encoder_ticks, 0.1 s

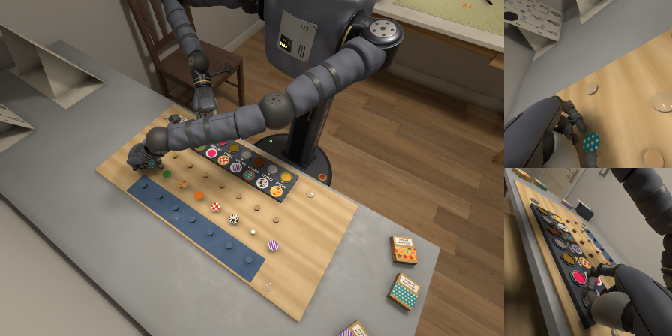R joints 60 70 -96 134 21 -22 44, 390 -120 851, 20 27 -94, 56 75 34, 0, tips 33 78 94, 29 110 121, 5 41 64, -10 37 58, -22 37 55. L joints 78 -11 -96 31 108 -46 -35, 644 -154 839, 0 0 -100, -38 93 0, 16, tips 17 -25 106, 17 -68 107, 6 -44 73, -10 -40 66, -21 -39 59. Torso joints 664. Base. Camera 785 421 1582, -41 -36 -84, -67 74 1
2730,2848,958,3571,2282,1800,2548,0,33,78,94,29,110,121,5,41,64,-10,37,58,-22,37,55,2939,1920,955,2399,3278,1528,1649,16,17,-25,106,17,-68,107,6,-44,73,-10,-40,66,-21,-39,59,664,0,0,2048

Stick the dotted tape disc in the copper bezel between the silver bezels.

2729,2847,958,3571,2282,1800,2548,0,33,78,94,29,110,122,5,40,65,-9,37,59,-21,37,55,2934,1920,955,2398,3275,1532,1647,18,17,-24,106,17,-69,108,6,-44,74,-10,-40,67,-21,-39,60,664,0,0,2048
